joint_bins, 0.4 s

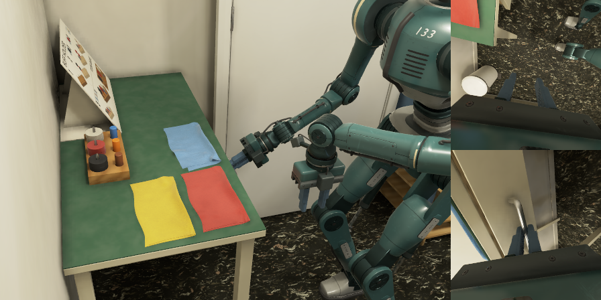R joints -2 18 -23 88 -26 -28 -41, 511 -217 696, 86 0 -51, -51 0 -86, 10. L joints 78 48 -92 103 -100 82 -34, 451 210 870, 0 0 -100, -100 0 0, 40. Torso joints 399. Base. Camera 936 942 1583, -27 -79 -55, -95 31 4

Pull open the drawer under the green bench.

106 129 133 146 117 129 132 14 128 128 128 128 128 128 128 92 128 128 128 128
